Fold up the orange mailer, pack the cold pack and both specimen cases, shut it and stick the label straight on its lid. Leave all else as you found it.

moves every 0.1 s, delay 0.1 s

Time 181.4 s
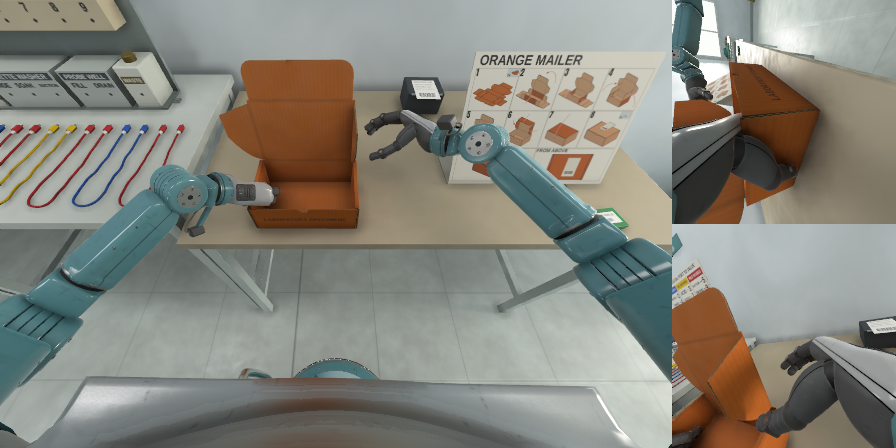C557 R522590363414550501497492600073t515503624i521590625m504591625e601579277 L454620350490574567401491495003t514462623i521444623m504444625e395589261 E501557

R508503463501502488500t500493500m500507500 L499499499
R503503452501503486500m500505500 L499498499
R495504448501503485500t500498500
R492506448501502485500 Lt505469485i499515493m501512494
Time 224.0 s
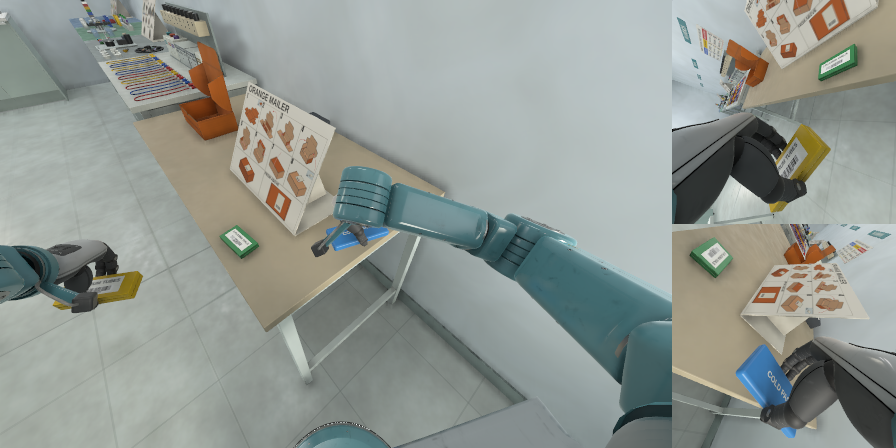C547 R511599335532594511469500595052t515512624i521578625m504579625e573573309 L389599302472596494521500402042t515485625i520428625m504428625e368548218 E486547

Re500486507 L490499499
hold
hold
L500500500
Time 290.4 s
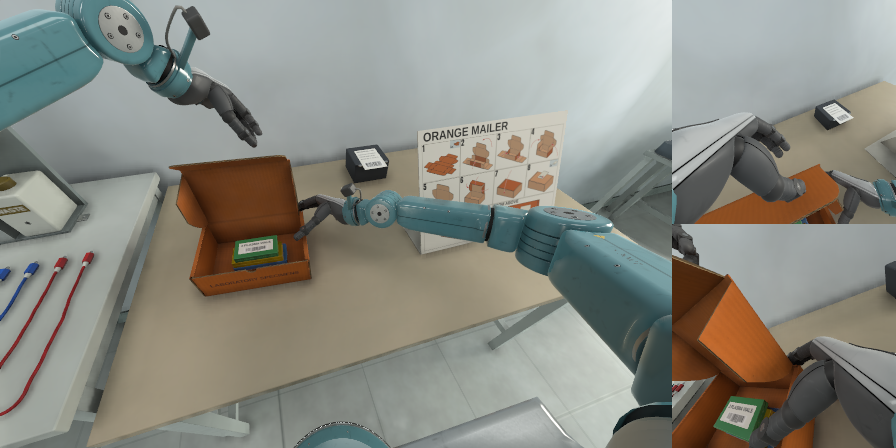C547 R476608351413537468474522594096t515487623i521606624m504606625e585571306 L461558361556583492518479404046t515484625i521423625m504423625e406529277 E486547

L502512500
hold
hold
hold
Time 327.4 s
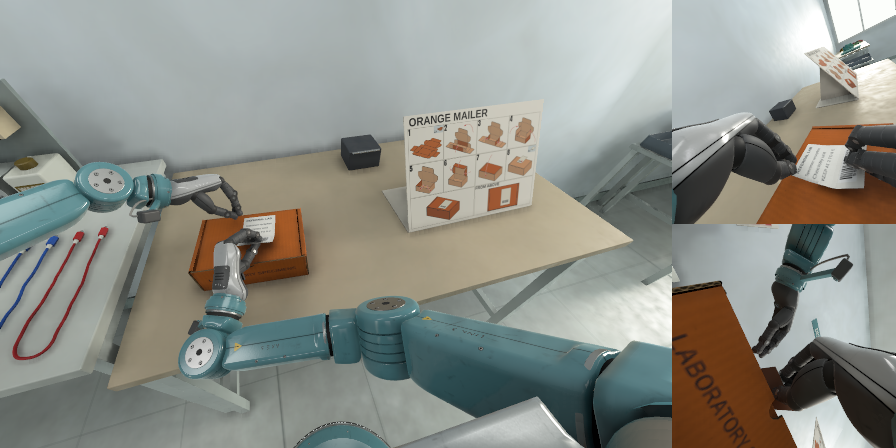C547 R456603331527541587479414546000t515540624i520551625m504550625e521593280 L446599349541591507452528417000t515459624i521449625m505451625e387552261 E486547

L530512501i500503499
L520513501
L510514501
L503513501
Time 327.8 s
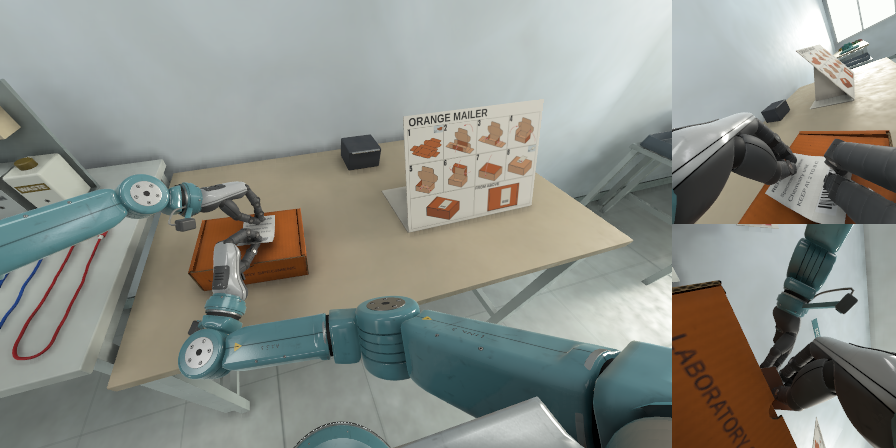C547 R456603331527541587479414546000t515540624i520551625m504550625e521593280 L455605349541591507452528417000t515459624i522449625m505451624e390554265 E486547

L501510500e502504501
L500510499t502483493i498512495m500503499e501502501
Rt500512496i500492497m501495498 Lt504469484i497522489m500508496e501503500
Rt499510497i500493497m501496498 Lt506462477i497527485m500511494
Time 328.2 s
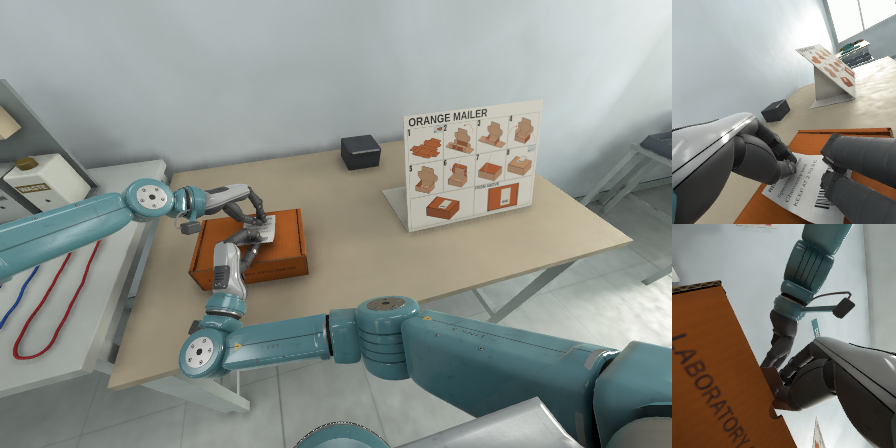C547 R456603331527541587479414546000t515540624i521552625m504550625e521593280 L455605350542591508452529417000t514456623i521450625m504453623e391554265 E486547

Lm501510495
Rt499507497i500495498m500497498 Lt507466479
Rt500503499i500498499m500499499
Rt500499500i500501500m500501500
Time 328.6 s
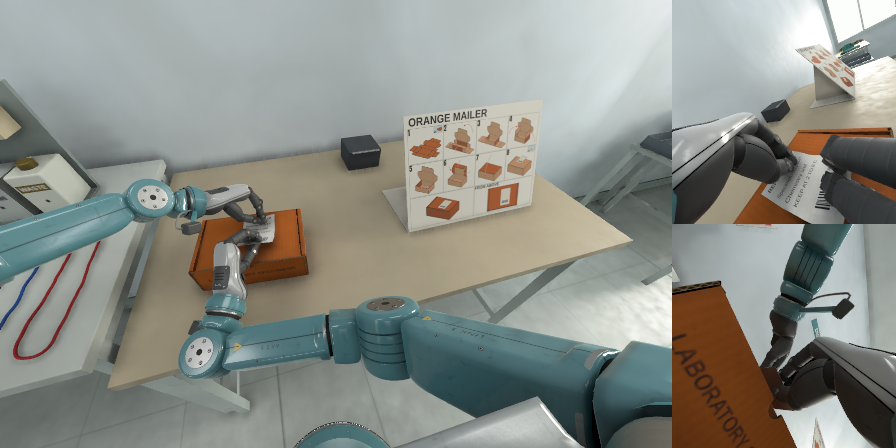C547 R456603331527541587479414546000t515540624i521552625m504550625e521593280 L455605350542591508452529417000t514454623i521451625m505453622e391554265 E486547

Rt500499500
Rt500498500i500502500m500502500 Lt506467479i497525486
Rt500497500i500503500m500503500 Lt505473483i498520489m500507497
Rt500494500i500507500m500508500 Lt503480488i499515492m499504499
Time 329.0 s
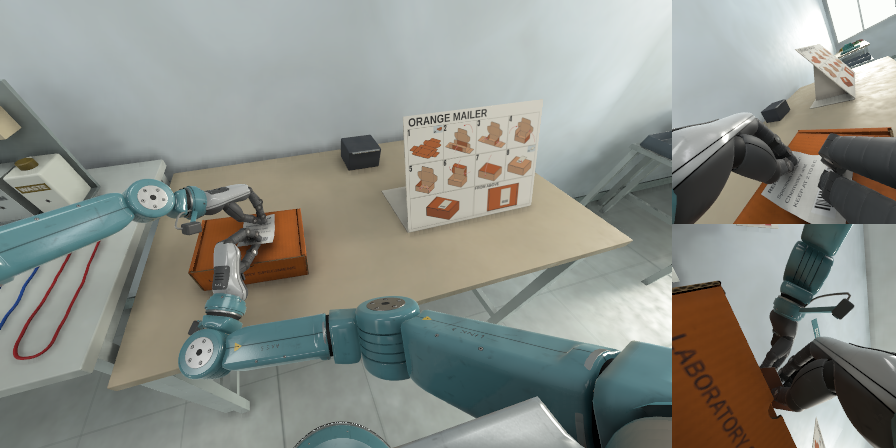C547 R456603331527541587479414546001t515538624i521554625m504552625e521593280 L456605350542591508452529417000t513454622i521451625m504453622e391554265 E486547

Rt500491500i500508500m500510500 Lt502487493i500510496m499501501
Rt499490500 Lt502495497i503505498m500498502
Rt498492500 Lt501503500i504500501m500495504
Rt498494500 Lt500504500
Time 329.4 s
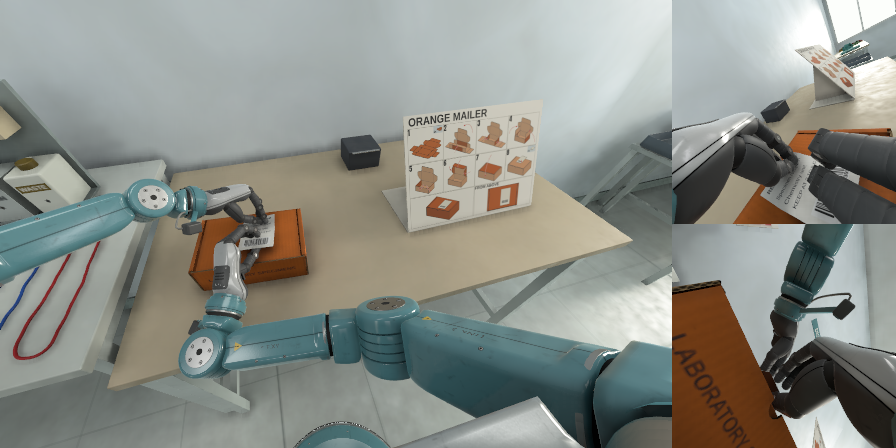C547 R456603331526541588479414546017t517530624i521562625m504562625e521593280 L456605350542591508452529417000t514457622i524450625m503453622e391554265 E486547

Lm499495504
Rt498495501m500500501
Rt497496501
Rt497496501
R500503499 Li499501500
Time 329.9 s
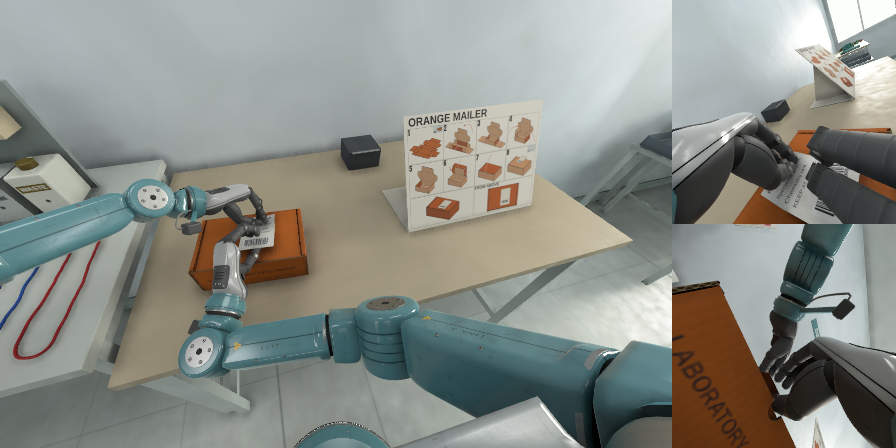C547 R456603331526540588479414546019t516529624i521562625m504562626e521593280 L456605350542591508452529417000t515459622i523449626m503453622e391554265 E486547

R501504498 Lt499500500
R501504494t498496501 Lm499496503
R502504489
R502502484 Li500501500
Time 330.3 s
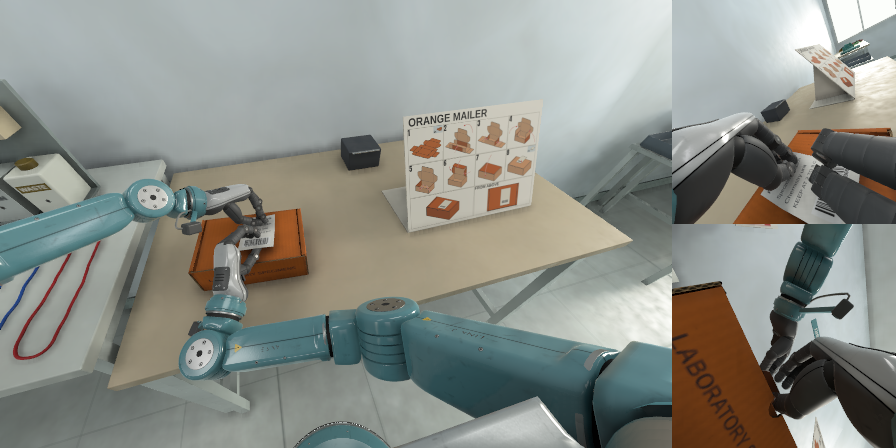C547 R456603330526540588479414546016t515531624i521562625m504562626e521594279 L456605350542591508452529417000t515459622i522449626m503453622e391554265 E486547

R504501483499500500500
R511497487494497503500t498492501e518511501 Lt498500500
R518492494488493506500t499493501
R521490500486492507500t500495501
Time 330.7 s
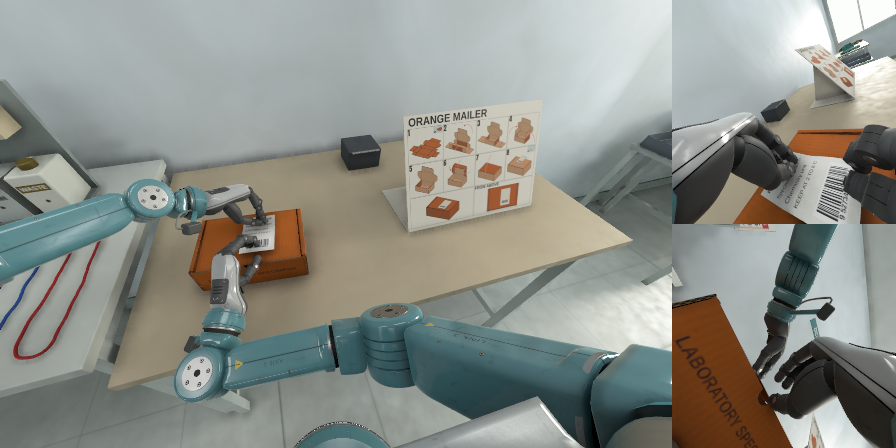C547 R459602324522547586480416551019t514528624i521562625m504562626e528597280 L456605350542591508452529417000t514459622i523449626m503453622e391554265 E486547

R519491504486491508500t501501500 Li499502499
R517495511485491508500t502506500e532508508
R516497518485492508500
R516498521486492508500t501504499
